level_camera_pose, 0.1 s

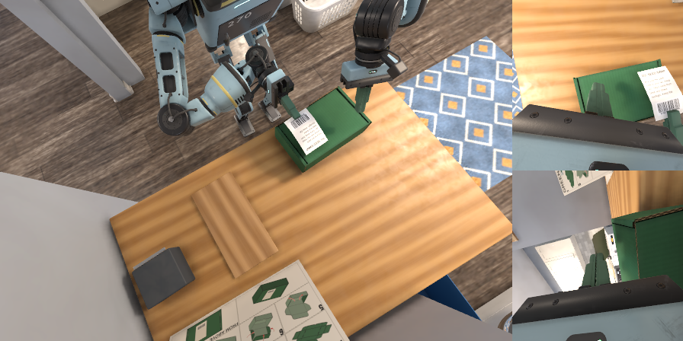R 64 602 321, 50 4 -87, 0 100 4, 0. L 235 577 326, 8 89 -46, -99 1 -16, 0. Base. Camera 1581, -8 96 26, 100 8 0
R516650330550504413500600504000 L559644332508589454401501484000 B500500500

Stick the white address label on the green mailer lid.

R523651336550503413500600504000 L558644331508588454401501484000
